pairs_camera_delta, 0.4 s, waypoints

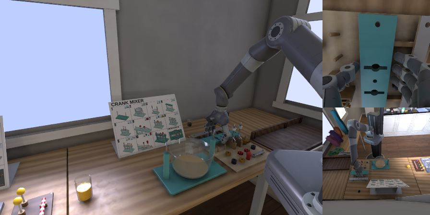R 335 179 1039, -2 94 35, -45 -32 83, 75, tips 0 -50 176, 30 48 178, 0 48 178, -30 47 178. Base. Camera 1342, 1 -95 -32

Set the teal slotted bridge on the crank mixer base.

position x=+0 y=+0 z=+0 grip=-10 thumb thumb_x=+0 thumb_y=+5 thumb_z=+0 index index_x=+0 index_y=-5 index_z=+0 middle middle_x=+0 middle_y=-5 middle_z=+0 ring ring_x=+0 ring_y=-5 ring_z=+0 | base forward=+0 left=+0 turn_left=+0.0
